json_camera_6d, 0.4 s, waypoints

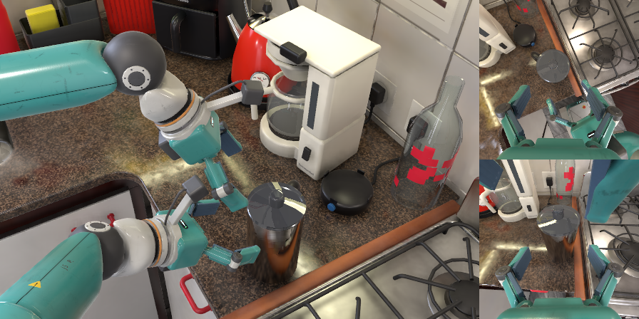R -6 106 780, 73 -3 68, 56 58 -58, 96. L -2 26 732, 51 58 64, 8 70 -71, 96. Camera 783, 0 -71 -71
{"right": {"position": [-0.006, 0.106, 0.780], "rotation": [0.382, -0.811, -0.442, 0.565, 0.584, -0.583], "gripper": 0.096}, "left": {"position": [-0.002, 0.026, 0.732], "rotation": [0.859, -0.406, -0.311, 0.076, 0.703, -0.707], "gripper": 0.096}}

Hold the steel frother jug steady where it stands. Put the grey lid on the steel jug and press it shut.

{"right": {"position": [-0.023, 0.107, 0.764], "rotation": [0.394, -0.810, -0.436, 0.563, 0.587, -0.582], "gripper": 0.096}, "left": {"position": [-0.015, 0.025, 0.722], "rotation": [0.861, -0.404, -0.308, 0.075, 0.701, -0.709], "gripper": 0.096}}
